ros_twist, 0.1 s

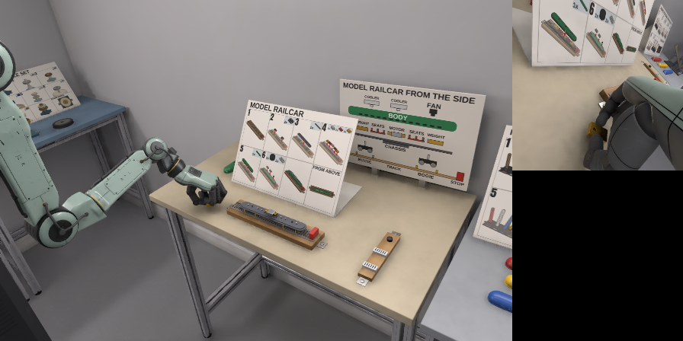R 503 -98 11, 3 -4 -100, 55 -84 5, 7, tips 22 36 129, 24 72 131, 8 52 80, -13 49 72. Base. Camera -129 -928 723, 62 60 -51, 63 -76 -12

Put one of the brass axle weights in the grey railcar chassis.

twist: {linear: {x: 0.000, y: 0.000, z: 0.000}, angular: {x: 0.00, y: 0.00, z: 0.00}}
gripper: {position: 0.000}
thumb: {thumb_x: 0.000, thumb_y: 0.000, thumb_z: 0.000}
index: {index_x: 0.000, index_y: 0.000, index_z: 0.000}
middle: {middle_x: 0.000, middle_y: 0.005, middle_z: -0.014}
ring: {ring_x: 0.000, ring_y: 0.004, ring_z: -0.015}
cmd_vel: {linear: {x: 0.000, y: 0.000}, angular: {z: 0.00}}
